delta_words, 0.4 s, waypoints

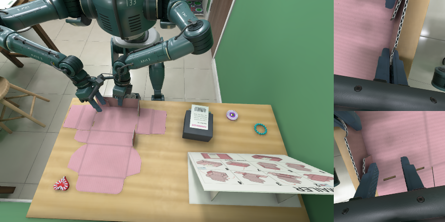R -303 618 360, 24 93 -29, -8 -28 -96, 39. L -220 638 392, -25 93 -26, 7 28 96, 3. Base. Camera 670, 1 88 48, 100 -1 0

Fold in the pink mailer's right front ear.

R left 16 up 41 near 6 tipaway 3 cw 5 tipright 3 open 6 L right 2 up 3 away 18 cw 1 tipleft 1 close 3 B500500500
